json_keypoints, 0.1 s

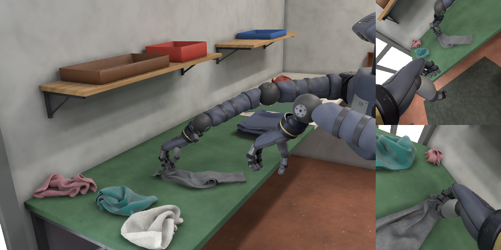R 803 -46 43, 18 0 -98, 98 0 18, 0, tips 16 47 121, 19 62 126, 3 55 125, -13 51 122, -28 54 110. L 459 289 193, 0 0 -100, -82 58 0, 52, tips 15 -13 124, 21 -80 125, 4 -80 125, -13 -81 122, -27 -83 109. Base. Camera 601 1229 647, 9 -94 -32, -100 -7 -5
{"right": {"points": [781.4, -45.8, 160.6, 793.1, -45.5, 40.7, 812.8, -45.6, 44.3], "thumb": [16.3, 47.4, 121.2], "index": [19.4, 62.1, 126.1], "middle": [3.1, 55.4, 124.6], "ring": [-12.8, 51.4, 121.6], "little": [-27.9, 54.0, 109.6]}, "left": {"points": [459.1, 289.0, 312.7, 430.1, 309.5, 192.6, 488.6, 268.1, 192.7], "thumb": [14.7, -13.3, 124.0], "index": [21.4, -79.9, 125.0], "middle": [3.9, -80.0, 125.0], "ring": [-12.6, -81.0, 121.6], "little": [-27.1, -83.1, 109.2]}, "base": [0.0, 0.0, 0.000]}

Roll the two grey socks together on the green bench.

{"right": {"points": [778.4, -45.2, 160.7, 790.1, -44.9, 40.8, 809.8, -45.0, 44.4], "thumb": [21.6, 79.6, 100.1], "index": [19.9, 34.0, 113.7], "middle": [4.6, 44.4, 119.2], "little": [-27.8, 54.4, 109.6]}, "left": {"points": [458.9, 289.0, 312.6, 429.9, 309.7, 192.6, 488.5, 268.2, 192.7], "thumb": [14.8, -13.5, 124.0], "index": [21.3, -79.6, 125.0], "middle": [3.9, -79.2, 125.0], "ring": [-12.6, -81.1, 121.6], "little": [-27.0, -83.1, 109.2]}, "base": [1.1, 0.0, 0.000]}
